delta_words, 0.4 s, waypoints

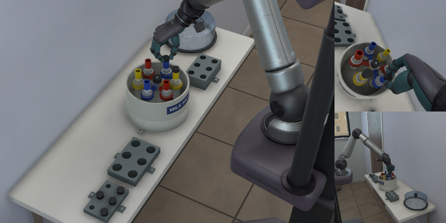R -8 1172 1433, -1 100 0, -98 -1 -21, 16, tips 15 31 124, 23 62 125, 6 62 125, -10 43 56, -22 42 51. Base. Camera 1365, 0 71 71, 100 0 0

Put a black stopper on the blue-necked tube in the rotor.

R up 1 ccw 1 open 5t500497500i500503500m500503500r500500500l501499501
